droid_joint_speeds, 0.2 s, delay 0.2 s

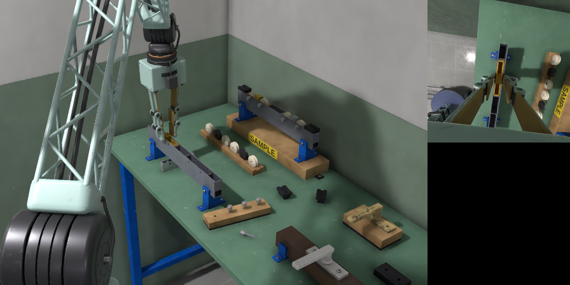R joints -38 51 84 -1 44 -38, 736 553 131, 1 -1 -100, 97 -22 1, 32. Torso joints 195. Base. Camera -284 -630 991, 62 60 -50, 69 -72 0

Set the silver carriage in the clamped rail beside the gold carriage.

[0.01, -0.06, -0.02, 0.00, 0.06, 0.16, 0.80, 0.000, 0.000, 0.000, 0.00]
